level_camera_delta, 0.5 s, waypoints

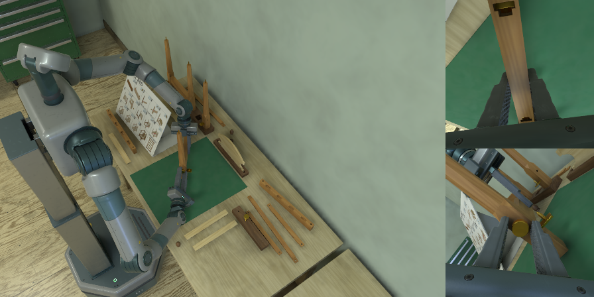R -176 1592 1043, 4 0 100, 50 86 -2, 35. L -169 1600 1178, -1 95 -31, 100 0 -5, 26. Base. Camera 2448, 1 80 60, 100 -2 0

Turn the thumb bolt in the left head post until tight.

R500501500493500354500 L500499500500500500475 B500500500
